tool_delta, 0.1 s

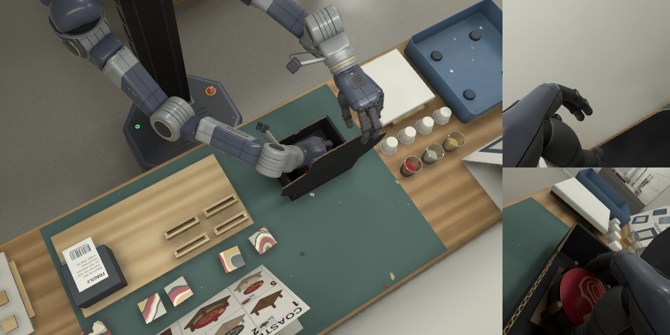R 204 1170 483, 16 98 8, 85 -18 50, 85, tips 15 -2 125, 24 98 125, 6 97 125, -10 42 56, -22 41 51. L 267 880 430, 25 87 -43, -44 50 75, 48, tips 15 -15 125, 24 -78 125, 6 -78 125, -10 -40 66, -21 -39 60. Base. Camera 1211, 3 93 36, 100 -3 0

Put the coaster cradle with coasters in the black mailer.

R500500501500500500504t500498500i500503500m500503500r500499500l500500500 L500506510500500500492t500496500i500504500m500505500r500500500l500500500
